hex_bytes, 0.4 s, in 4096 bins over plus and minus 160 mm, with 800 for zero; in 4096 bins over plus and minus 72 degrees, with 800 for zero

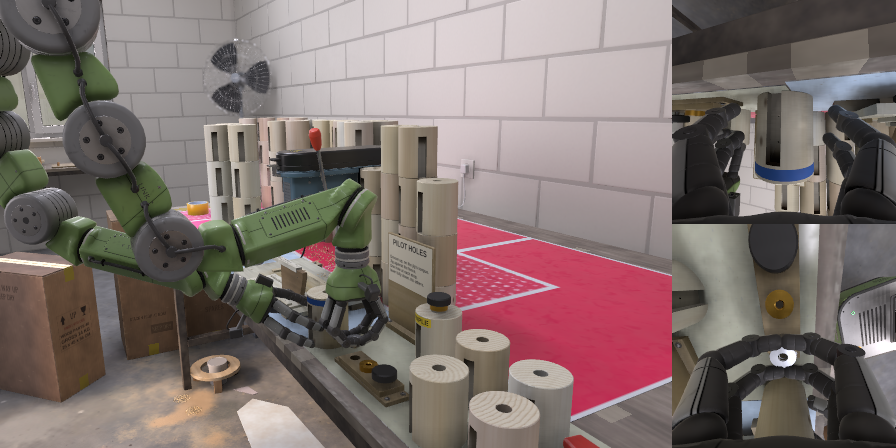R 22 420 894, 0 100 0, -91 0 -41, 0, tips 18 -8 130, 18 4 130, -18 6 130, -18 -6 131. L -65 423 1000, 86 49 15, -17 -1 99, 98, tips 19 57 146, 18 -57 147, -18 -57 147, -18 57 147. Base. Camera 466, -1 22 98, 100 2 0

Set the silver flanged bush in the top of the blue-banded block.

7427FA437800800800FFF800800800800800800800800800800800800800800800800800800379800800800800800800800800800800800800800800800
